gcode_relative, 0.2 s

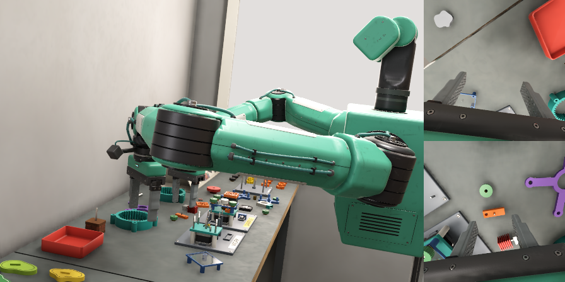R 596 -234 51, 0 0 -100, 94 -35 0, 56. L 578 162 128, 0 0 -100, 74 -67 0, 90. Base. Camera 156 1282 493, 23 -96 -15, -96 -25 10

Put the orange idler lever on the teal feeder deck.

T1 G91 G1 X-0.4 Y0.3 Z-14.8
